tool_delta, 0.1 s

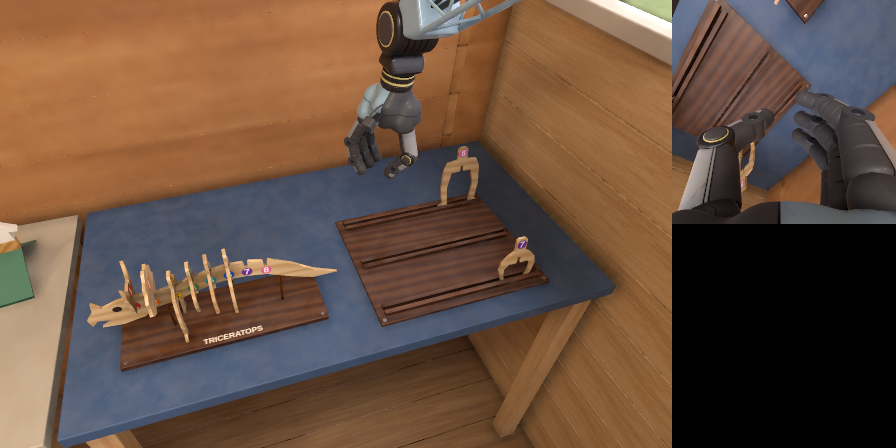R 87 559 785, -11 99 3, -82 -10 57, 26, tips 0 -26 176, 30 23 178, 0 24 178, -30 23 178. Camera 778, 0 68 73, 100 1 0

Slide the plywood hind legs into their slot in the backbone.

R446481496501498517500t500500501i500500500m500500500r500500500
